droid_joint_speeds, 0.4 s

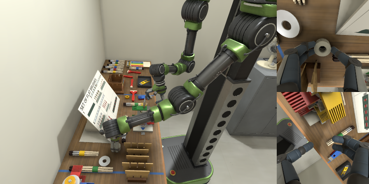R joints -30 -14 121 24 -111 71, 344 -60 126, 31 -10 -95, 77 -56 31, 44, tips 0 -31 129, 12 30 131, -12 30 131. L joints 3 32 46 38 -92 67, 617 180 29, 0 0 -100, -28 -96 0, 38, tips 0 29 145, 12 -27 147, -12 -27 146. Torso joints 723. Base. Camera 640 737 808, -19 -79 -59, -98 21 4

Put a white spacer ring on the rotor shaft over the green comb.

[0.32, -0.29, -0.04, -0.51, -0.01, -1.71, 0.65, 0.000, 0.000, 0.000, 0.000, 0.000, 0.000, 0.000, 0.000, 0.000, 0.01, -0.08, 0.33, 0.03, -0.16, 0.18, 0.82, 0.000, 0.000, 0.000, 0.000, 0.000, 0.000, 0.000, 0.000, 0.000, 0.000, 0.000, 0.000, 0.000]
